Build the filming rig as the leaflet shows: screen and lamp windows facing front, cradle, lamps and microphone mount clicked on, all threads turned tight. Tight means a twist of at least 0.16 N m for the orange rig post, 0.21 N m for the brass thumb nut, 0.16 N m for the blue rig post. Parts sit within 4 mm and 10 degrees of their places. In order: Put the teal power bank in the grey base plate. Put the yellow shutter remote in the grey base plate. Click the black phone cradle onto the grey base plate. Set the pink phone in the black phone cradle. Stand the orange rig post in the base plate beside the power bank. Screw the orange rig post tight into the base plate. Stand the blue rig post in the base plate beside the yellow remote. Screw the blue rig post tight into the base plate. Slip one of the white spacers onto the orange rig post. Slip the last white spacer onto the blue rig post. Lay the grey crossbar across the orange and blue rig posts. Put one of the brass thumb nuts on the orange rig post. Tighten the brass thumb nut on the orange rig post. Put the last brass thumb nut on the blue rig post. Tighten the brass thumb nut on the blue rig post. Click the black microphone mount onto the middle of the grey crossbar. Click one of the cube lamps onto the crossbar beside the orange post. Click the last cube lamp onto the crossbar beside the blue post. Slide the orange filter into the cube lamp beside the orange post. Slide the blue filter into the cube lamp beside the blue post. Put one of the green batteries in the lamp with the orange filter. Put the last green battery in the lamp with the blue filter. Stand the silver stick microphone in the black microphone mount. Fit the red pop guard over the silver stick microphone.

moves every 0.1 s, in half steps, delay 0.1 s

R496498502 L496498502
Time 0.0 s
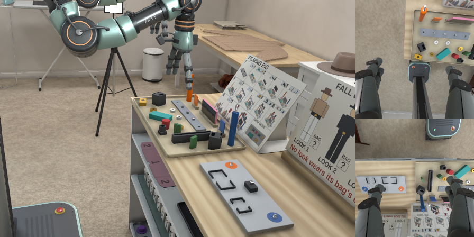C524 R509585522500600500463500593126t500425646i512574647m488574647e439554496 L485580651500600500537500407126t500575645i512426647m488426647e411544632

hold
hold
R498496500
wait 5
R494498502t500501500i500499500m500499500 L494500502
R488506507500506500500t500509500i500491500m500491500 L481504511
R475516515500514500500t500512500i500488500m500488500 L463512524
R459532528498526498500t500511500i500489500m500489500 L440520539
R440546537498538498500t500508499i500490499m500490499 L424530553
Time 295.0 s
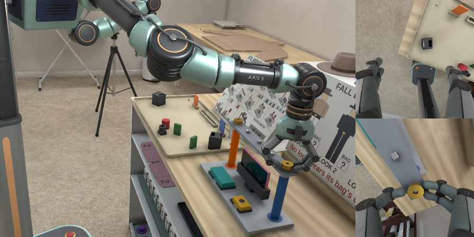C524 R580617449500600500599500512031t500475629i512524631m488524630e501548447 L474605646500600500562500422126t500575645i512426647m488426647e413574602

R496498499500388500500
R498498499500386500500
R498496499500388500500
R496496501500388500500
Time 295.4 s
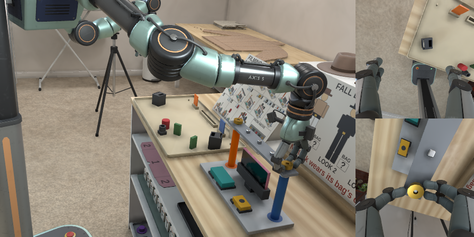C524 R580617448500600500548500588031t500475629i512524631m488524630e501548448 L474605646500600500562500422126t500575645i512426647m488426647e413574602

R498496501500388500500
R498496501500388500500
R498496501500390500500
R496498501500386500500
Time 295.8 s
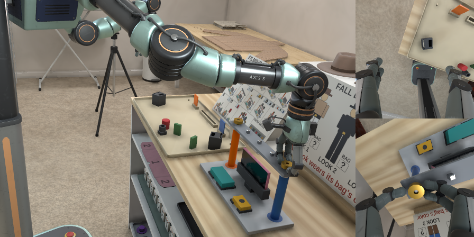C524 R581617448500600500478500598031t500475629i512524631m488524630e501548448 L474605646500600500562500422126t500575645i512426647m488426647e413574602

R497498503500386500500
R496496501499386498500
R498496501499400498500t500505500i500495499m500495500
R496496501500416500500
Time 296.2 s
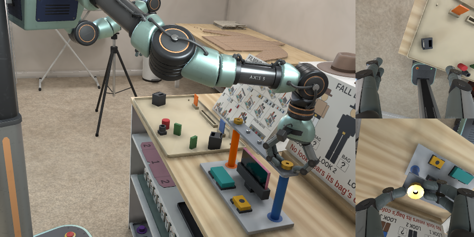C524 R581617449500600500413500550031t500476629i512524631m488524630e501548448 L474605646500600500562500422126t500575645i512426647m488426647e413574602

R497496503500444500500t500505500i500495499
R496496501500474500500t500500501i500495500m500495500
Rt500502498i500497499m500497499
Rt500508495i500493496m500493496
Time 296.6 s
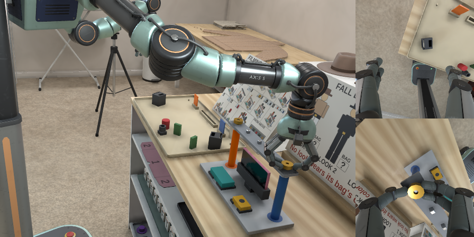C524 R581617449500600500402500518023t500479630i512519631m488519631e501548448 L474605647500600500562500422126t500575645i512426647m488426647e413574602

Rt500513492i500490494m500491494
Rm500492495
Rt500511495i500490496m500491497
R497492497t500508497i500492497m500494498
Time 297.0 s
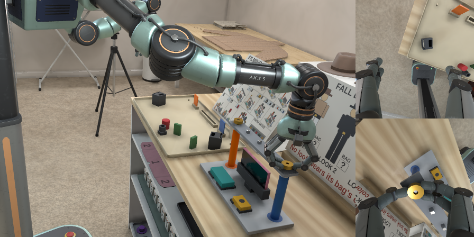C524 R581617449500600500402500518020t500481628i512518629m488518629e501548449 L474605646500600500562500422126t500575645i512426647m488426647e413574602

hold
Ri500491497m500493497
Rt500510495i500490496m500491496
Rt500511494i500489495m500490496
R498494499500504500500i500488495
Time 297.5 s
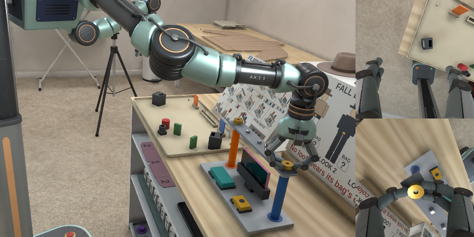C524 R581617449500600500402500518020t500481629i512519630m488518630e501548449 L474605647500600500562500422126t500575645i512426647m488426647e413574602

R497494497500526500500
R497494497499554498500i500489495
R497494497499584498500
R497496495500602500500
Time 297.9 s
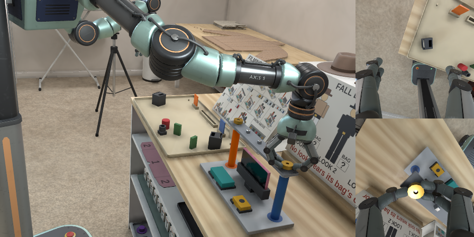C524 R581617449500600500415500553020t500481629i512519630m488518630e501548448 L474605647500600500562500422126t500575645i512426647m488426647e413574602

R495496495500612500500
R495494497500614500500t500510495i500490495m500492496
R495496497500614500500
R495496497499614498500t500509495
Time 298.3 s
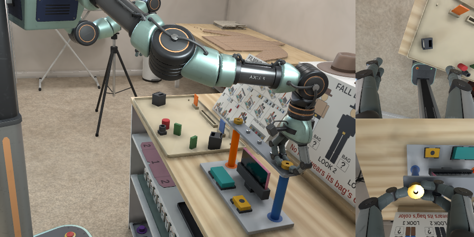C524 R581617448500600500481500598020t500481629i512519630m488518630e501548448 L474605647500600500562500422126t500575645i512426647m488426647e413574602

R495494497499614498500
R493494498500614500500
R493496498502614499500
R496496499500614500500
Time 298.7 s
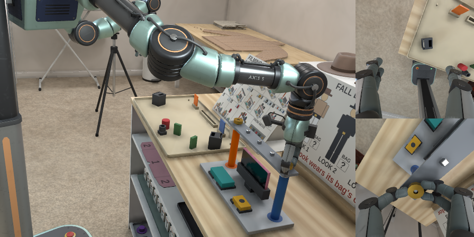C524 R580617448501600500568499574020t500481629i512519630m488517630e500548447 L474605646500600500562500422126t500575645i512426647m488426647e413574602

R494494500500616500500
R494494500500616500500
R496496499500614500500
R496494501500614500500
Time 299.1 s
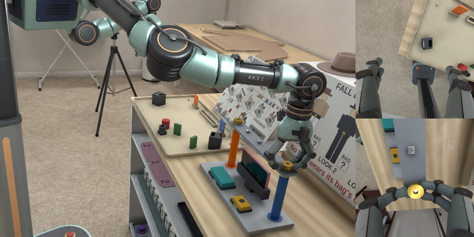C524 R580617449500600500600500508020t500481629i512518630m488517630e500548447 L474605646500600500562500422126t500575645i512426647m488426647e413574602

R496494501499614498500
R496496501499616498500
R496494501502614499500
R498494501502616499500
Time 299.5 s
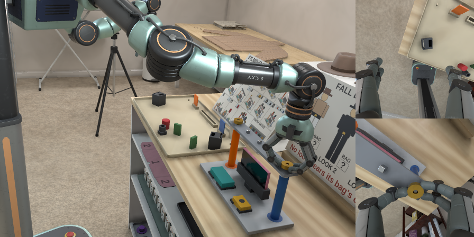C524 R580617449501600500572499431020t500481629i512518630m488517630e500548447 L474605646500600500562500422126t500575645i512426647m488426647e413574602

R498496501500618500500
R498494501500620500500
R498494501500618500500
R500496500500616500500
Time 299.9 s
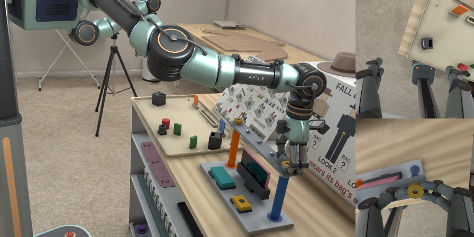C524 R580617449500600500493500400020t500481629i512518630m488517630e501548448 L474605647500600500562500422126t500575645i512426647m488426647e413574602

R499496498499616498500
R499494498499620498500
R499494498500612500500t500507497i500493497m500495498
R499496498500594500500t500502499i500498499m500499499
